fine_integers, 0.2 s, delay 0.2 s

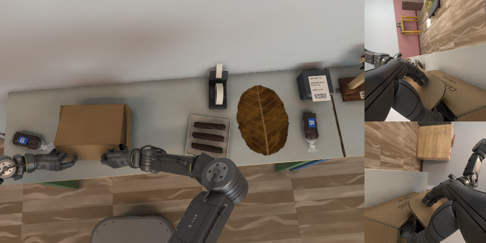R 463 -31 123, 62 38 -68, -50 86 3, 60, tips 13 3 105, 20 75 105, 6 77 106, -8 34 55, -18 33 49. L 458 145 122, 64 -35 -69, 46 89 -3, 58, tips 13 -4 105, 20 -74 105, 6 -75 105, -8 -34 53, -18 -33 48. Base. Camera 267 -281 1231, 26 1 -96, -2 -100 -1
46295,-3104,12326,-5959,22667,2937,6048,1259,295,10464,2029,7512,10525,550,7693,10573,-835,3351,5508,-1827,3343,4914,45810,14535,12227,5454,22804,-2701,5837,1260,-380,10455,1982,-7441,10550,558,-7513,10514,-803,-3434,5340,-1792,-3349,4809,0,0,0

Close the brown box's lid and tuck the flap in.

46303,-4144,13582,-5789,22666,3353,5923,1257,377,10481,2036,7518,10525,552,7501,10468,-841,3348,5482,-1810,3339,4886,46263,16552,13458,5772,22719,-3345,5919,1268,-334,10454,1978,-7512,10546,584,-7586,10509,-803,-3333,5546,-1787,-3350,4885,7,-3,0
